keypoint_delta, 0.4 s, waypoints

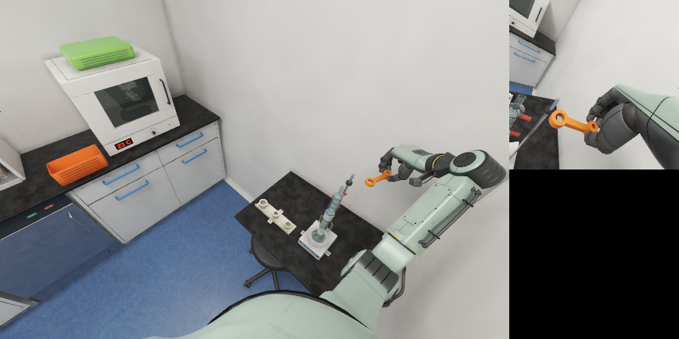R 469 528 489, 4 97 24, -13 -23 96, 17, tips 19 37 148, 31 72 150, 8 73 149, -13 51 67. Base. Camera 1044, 0 72 69, 100 0 0

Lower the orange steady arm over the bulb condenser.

R436485518484497513476504482t502515496i499493498m500494498r500500500 B500500500
